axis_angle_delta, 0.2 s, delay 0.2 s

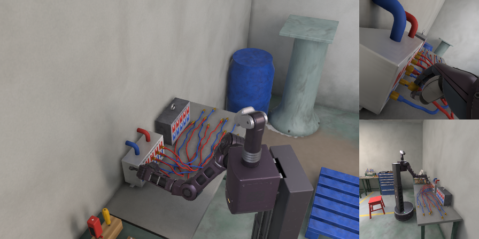R 434 -460 113, 11 -28 -95, -57 -80 17, 13, tips 13 26 104, 19 52 105, 6 50 106, -9 36 47, -18 35 43. Base. Camera 368 852 1508, -6 -78 -62, -99 10 -3

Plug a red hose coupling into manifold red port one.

position: 1.4 -0.6 0.0; gripper: 0.0; thumb: 0.1 1.6 -0.5; index: -0.1 -1.0 -0.3; middle: 0.0 -0.6 -0.3; ring: 0.0 0.0 0.0; little: 0.1 -0.1 0.1
base: 0.0 0.0 0.0
